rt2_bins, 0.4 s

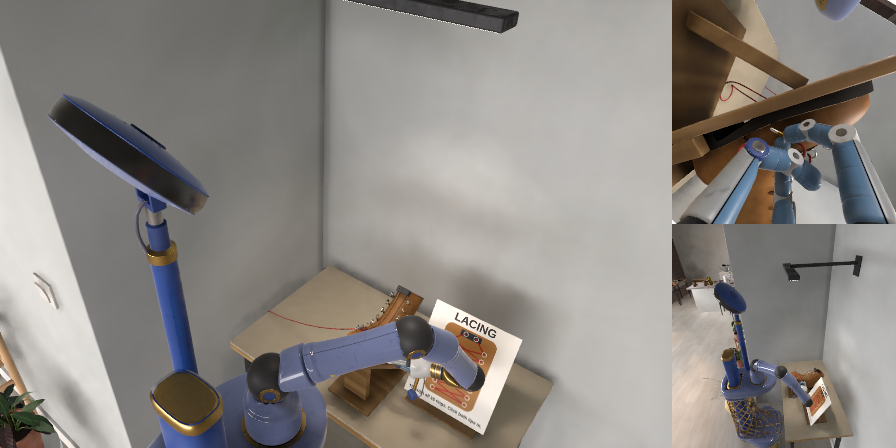R 432 -83 968, -14 97 -20, 2 20 98, 13, tips 0 27 98, 8 3 134, -8 2 134. Base. Camera -517 -618 2174, 65 50 -57, 62 -79 2

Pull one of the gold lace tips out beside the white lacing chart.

0 129 124 129 128 128 128 255 128 128 129 128 128 128 128 128 128 128 128 128
